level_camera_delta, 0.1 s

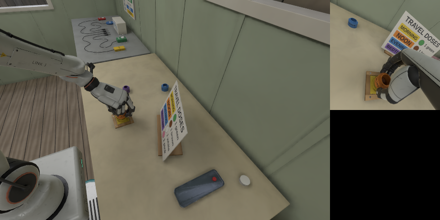R -206 570 522, 0 100 2, 100 0 -4, 44, tips 21 33 177, 34 97 178, 8 99 178, -14 62 79, -31 59 72. Base. Camera 625, 3 72 69, 100 -4 0

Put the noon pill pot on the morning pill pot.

R501503500499552501485t502513498i499493498m501494498r500500500l501500500 B500500500
